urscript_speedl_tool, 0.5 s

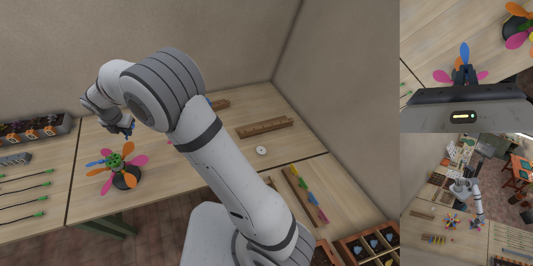R -300 579 434, 3 98 18, 99 -1 -15, 8. Base. Head 11 53. Camera 801, 0 80 60, 100 0 0

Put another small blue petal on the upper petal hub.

speedl(in_tool([-0.124, -0.072, -0.005, -0.03, 0.00, 0.11]), a=5)
rq_move(242)
set_base([0.000, 0.000, 0.000])
set_head([0.00, 0.00])
